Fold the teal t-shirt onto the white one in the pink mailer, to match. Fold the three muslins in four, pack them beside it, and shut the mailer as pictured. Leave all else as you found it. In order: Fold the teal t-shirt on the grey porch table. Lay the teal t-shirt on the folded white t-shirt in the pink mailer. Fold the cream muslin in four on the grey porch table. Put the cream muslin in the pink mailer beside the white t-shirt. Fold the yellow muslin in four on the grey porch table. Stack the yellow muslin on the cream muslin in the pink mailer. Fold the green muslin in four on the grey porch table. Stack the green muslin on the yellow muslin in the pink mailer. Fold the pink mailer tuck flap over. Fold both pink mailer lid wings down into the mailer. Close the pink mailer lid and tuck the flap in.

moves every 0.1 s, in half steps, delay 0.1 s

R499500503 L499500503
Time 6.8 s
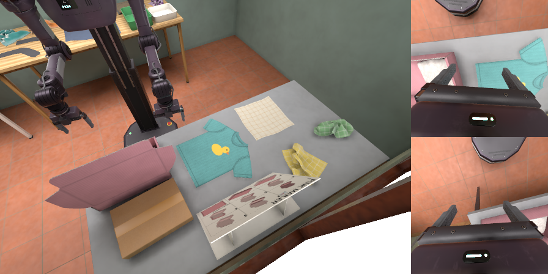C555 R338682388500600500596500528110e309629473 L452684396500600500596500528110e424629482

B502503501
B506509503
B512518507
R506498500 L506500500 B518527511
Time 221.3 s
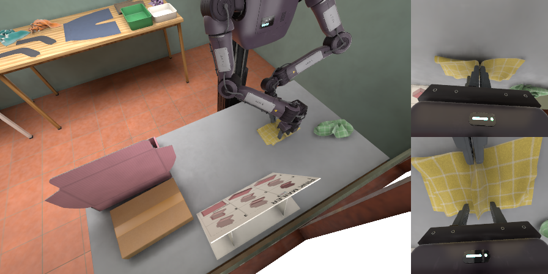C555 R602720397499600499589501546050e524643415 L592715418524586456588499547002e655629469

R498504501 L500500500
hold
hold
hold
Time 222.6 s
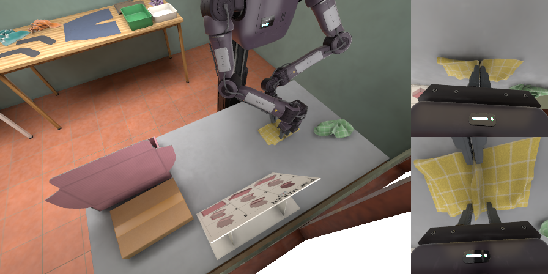C555 R602720397499600499589501546033e524643414 L592715417524586456588499547002e655629469

hold
R496504499500500500494
hold
hold
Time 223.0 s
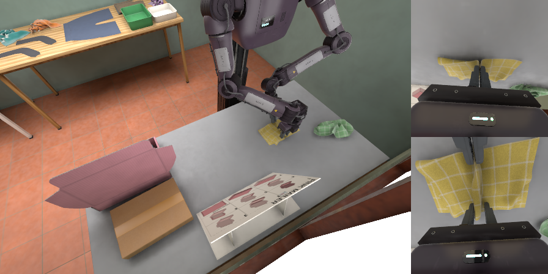C555 R603720396500600499589500546021e524643414 L592715417524586456588499547002e655629469

hold
R497504499501502502494
hold
L499500498
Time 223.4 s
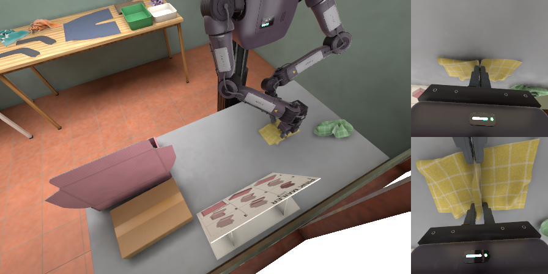C555 R603720396500600500589500546016e524643414 L592715417524586456588499547002e655629469

R496506499498500501500
R497506499498500501494
hold
hold
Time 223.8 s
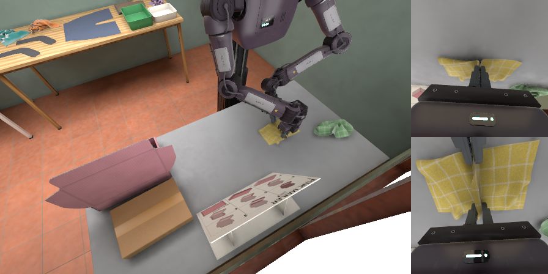C555 R603720396500600499589501546011e524643414 L592715417524586456588499547002e655629469

hold
R496504499500500500496
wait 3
R497506499
L498498501
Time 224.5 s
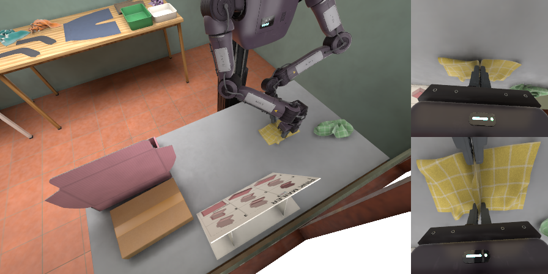C555 R603720396500600499589500546006e524643414 L592715417524586456588499547002e655629469

hold
hold
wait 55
Re496506518
Re494512536
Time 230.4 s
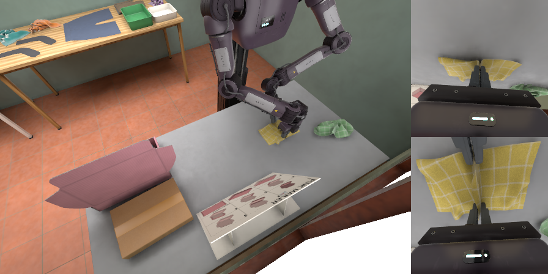C555 R603720396500600499589500546006e524643414 L592715417524586456588499547002e655629469

Re492512537
Re492514541
Re493510534
Re496506529
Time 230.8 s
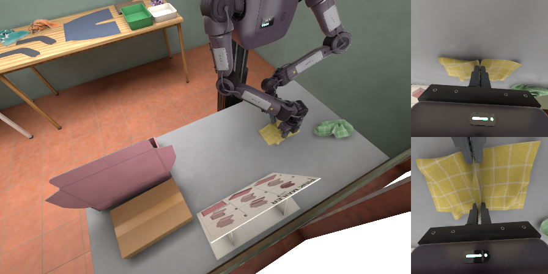C555 R603720396500600499589500546006e523645422 L592715417524586456588499547002e655629469

Re497506527
R496504501e498506524
R496492501e498504518 L501490502
R496474501 L500478500
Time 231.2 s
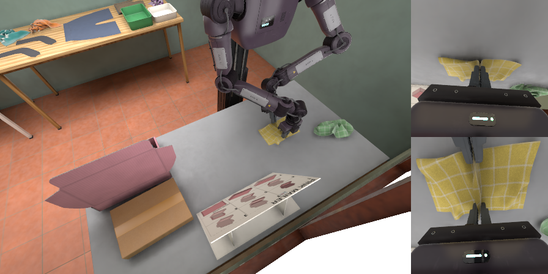C555 R603720396500600499589501546005e522647428 L592715417524586456588499547002e655629469

R498456501500500500495 L500468500503500501500
R496446501 L500462500
R496444501 L501458502
R496444499500502500500 L500454500500502500500
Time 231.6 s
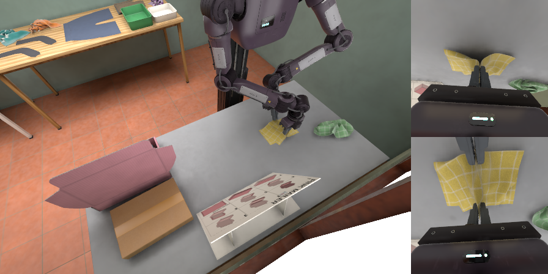C555 R602710396500600499589500546005e521647431 L592707417523587457588500547002e657628472

R495444498501506502500 L500450500503506501500
R493444498501510502500 L501446502503510501500
R491446499503512501500 L501446504501512502500
R491450499503514501500 L501450502500514500500
